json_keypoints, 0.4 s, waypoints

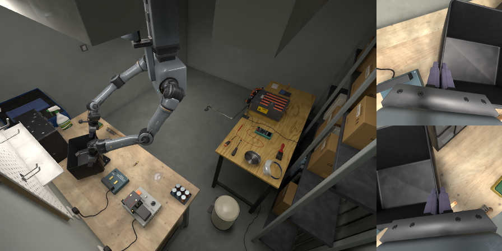R 672 -113 260, 45 -2 -89, -3 -100 0, 8. L 693 183 261, 45 -2 -89, -3 -100 0, 8. Base. Camera 329 1084 1380, -29 -63 -72, -91 41 1
{"right": {"points": [618.4, -110.4, 367.5, 672.4, -98.5, 260.1, 671.5, -126.8, 260.2]}, "left": {"points": [638.9, 185.1, 368.3, 692.6, 168.9, 261.2, 693.5, 197.2, 261.1]}, "base": [0.0, 0.0, 0.000]}

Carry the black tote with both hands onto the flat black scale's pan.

{"right": {"points": [619.0, -109.3, 366.2, 673.9, -103.1, 259.2, 672.7, -123.1, 259.2]}, "left": {"points": [637.1, 185.4, 365.9, 690.8, 171.5, 259.1, 692.2, 191.5, 259.0]}, "base": [-0.2, -0.1, 0.000]}
